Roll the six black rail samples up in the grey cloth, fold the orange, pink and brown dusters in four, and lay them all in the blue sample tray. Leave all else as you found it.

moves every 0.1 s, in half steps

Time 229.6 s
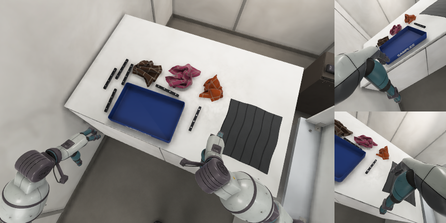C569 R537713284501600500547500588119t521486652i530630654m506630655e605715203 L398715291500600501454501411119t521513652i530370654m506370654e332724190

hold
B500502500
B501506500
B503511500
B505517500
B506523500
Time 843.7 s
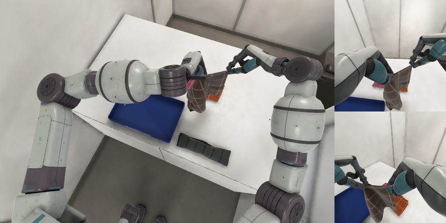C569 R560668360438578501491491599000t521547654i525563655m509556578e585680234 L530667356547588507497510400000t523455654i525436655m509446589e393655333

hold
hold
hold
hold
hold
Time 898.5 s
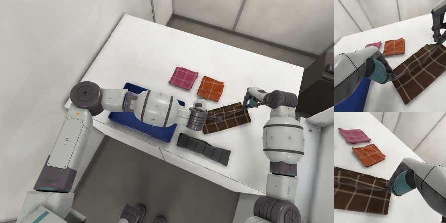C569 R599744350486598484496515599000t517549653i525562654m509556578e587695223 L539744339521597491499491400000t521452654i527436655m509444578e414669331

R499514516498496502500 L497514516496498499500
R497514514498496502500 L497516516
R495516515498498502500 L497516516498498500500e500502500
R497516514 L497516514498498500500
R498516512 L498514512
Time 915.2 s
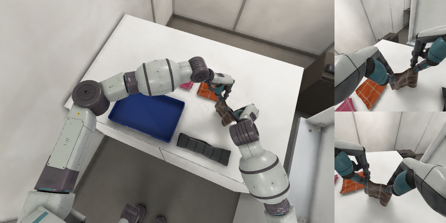C569 R576717328483593533588500547000t522545655i525565655m509556578e597704194 L563717352518593467412501453000t523456654i525436655m509444578e419666331

hold
Li502512496
hold
hold
hold
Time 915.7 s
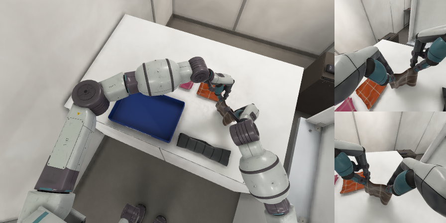C569 R576718329483593533588500547000t522545655i525565655m509556578e597705194 L563718352518593468412501453000t523457654i525436655m509444578e418666331

hold
hold
hold
hold
hold
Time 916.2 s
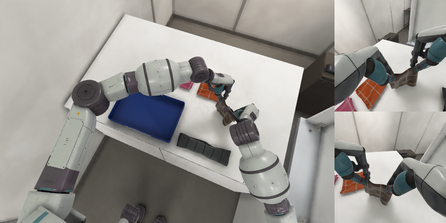C569 R576718329483593533588500547000t522545655i525565655m509556578e597705194 L563718353518593468412501453000t523457654i525437655m509444578e418666331

hold
hold
hold
hold
hold
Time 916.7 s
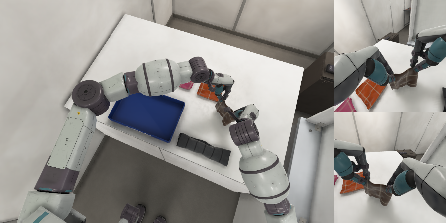C569 R576718329483593533588500547000t522545655i525565655m509556578e597705194 L563718353518593468412501453000t523457654i525437655m509444578e418666331

hold
hold
hold
hold
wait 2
R490498508500496500500 L486498508500494500500
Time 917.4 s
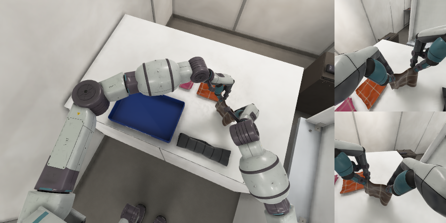C569 R576718329483593533588500547000t522545655i525565655m509556578e597705194 L563718353518593468412501453000t523457654i525437655m509444578e418666331

R478496520502492498500 L468496517502490498500e464484508
R463494534503486496500e493498527 L448494527503484496500e439480509
R452494542503480494500e490498535 L435492531503482494500e427482509
R447490547505478495500e487500538 L431490534503480494500e421484508
R447492547505480495500e484504540 L429494534503480494500e422484504
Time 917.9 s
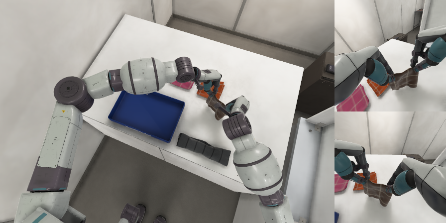C569 R565716338481593533580495560000t522545655i525565655m509556578e594705201 L549716360526593473420505440000t523457654i525436655m509444578e404662333

R449492547505480495500e484500540 L431494534503480496500
R449494545505480497500 L431492534503480496500
R445494545505480497500 L431492532505480497500
R445494545505482497500t501518494i502486495 L429498532505482497500
R443496544505484495500t501516495i502488496 L429496532505484497500
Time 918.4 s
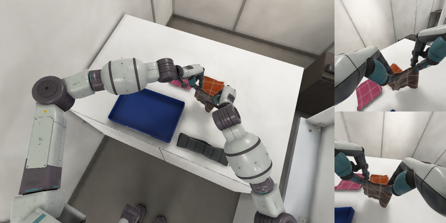C569 R552714350479592532569491572000t521546654i525565655m509556578e590705212 L531714369533593482432510428000t523456654i525436655m509444578e385659333

R441496544507484497500e478502541 L429498534503484496500e432498492
R439498544507484497500e478500541 L431498534505486497500e435496490
R439496542507486497500t501517495i502487496 L431498532505486497500e439498489
R437498541505488497500t501519494i502485494 L431498530505486497500e437502486
R437500541505488497500t501516495i502488496 L429500532505488497500e436504484
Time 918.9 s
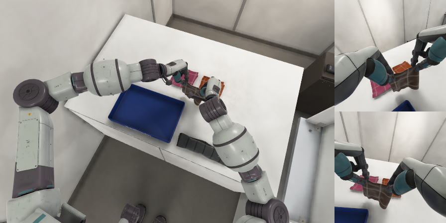C569 R536714361478592533559486580000t521546654i525565655m509556578e583705223 L514714378538592490442516420000t523456654i525436655m509444578e368659330

R435502543505488497500 L429502532504488499500e438504482
R437500541507488497500t501516495i502486495 L429500532504488499500e444504484
R437500541507488497500t501515496i501488496 L429500530505488497500e442504481
R436502539505488497500t501516495i502487495 L429502530505488497500e441508479
R435496543507488497500t501515496i502487496 L431498532505488497500e449504480
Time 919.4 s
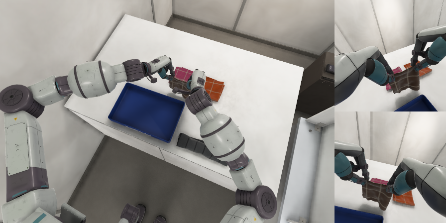C569 R520714372477591534549480585000t521547654i525566655m509556578e575706234 L496714386541591498451520415000t523456654i525436655m509444578e353661326

R435500541504488499500t502517495i503485495 L429502532504488499500e447506478
R437504541504488499500t501516495i502486495 L429502532505488497500e451506479
R439498542507488497500t502518494i503484494 L433498530505488497500
R449500533505490497500t502521493i503482493 L445500524502490498500
R463498524504494499500t502525492i503480492 L458498519502494498500
